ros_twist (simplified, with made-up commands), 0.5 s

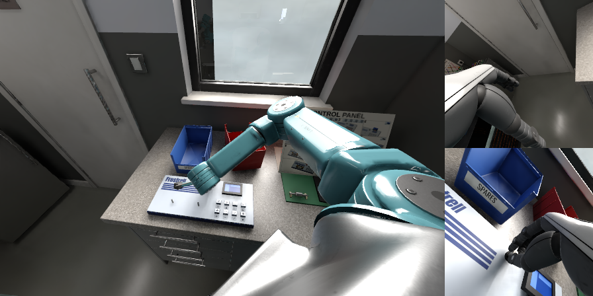R 423 -235 53, 2 -7 -100, 71 -70 6, 2, tips 15 39 124, 24 56 125, 6 56 125. L 419 320 352, 0 0 -100, -100 0 0, 96, tips 15 12 123, 21 -106 124, 4 -106 125. Base. Head -37 41. Camera 105 -51 565, 60 -45 -66, -60 -80 0

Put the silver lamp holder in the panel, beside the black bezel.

right_twist: {linear: {x: 0.001, y: 0.002, z: 0.016}, angular: {x: -0.05, y: 0.06, z: 0.00}}
right_gripper: {position: 0.000}
right_thumb: {thumb_x: 0.000, thumb_y: 0.000, thumb_z: 0.000}
right_index: {index_x: 0.000, index_y: 0.000, index_z: 0.000}
right_middle: {middle_x: 0.000, middle_y: 0.000, middle_z: 0.000}
left_twist: {linear: {x: 0.000, y: 0.000, z: 0.000}, angular: {x: 0.00, y: 0.00, z: 0.00}}
left_gripper: {position: 0.096}
left_thumb: {thumb_x: 0.000, thumb_y: 0.000, thumb_z: 0.000}
left_index: {index_x: 0.000, index_y: 0.000, index_z: 0.000}
left_middle: {middle_x: 0.000, middle_y: 0.000, middle_z: 0.000}
cmd_vel: {linear: {x: 0.000, y: 0.000}, angular: {z: 0.000}}
head: {pan: 0.00, tilt: 0.00}
